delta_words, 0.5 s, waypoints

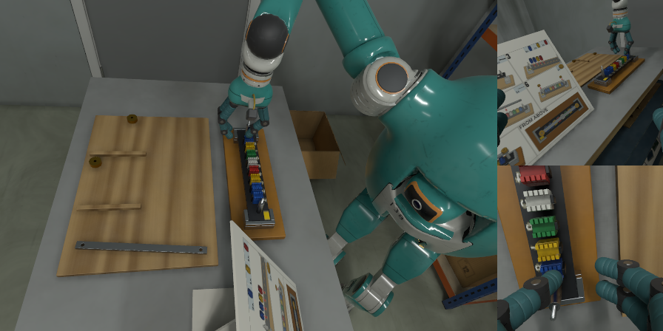R 55 507 506, -8 100 0, -99 -8 -6, 29, tips 0 -25 147, 12 21 147, -12 21 147. L 387 370 24, -79 20 58, 61 28 74, 126, tips 0 75 145, 12 -74 147, -12 -74 147. Base. Camera 1439, 12 78 62, 99 -15 0

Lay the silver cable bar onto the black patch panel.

R up 6 tipaway 0 close 2t500501498i500501500m500500500 L right 0 B500500500
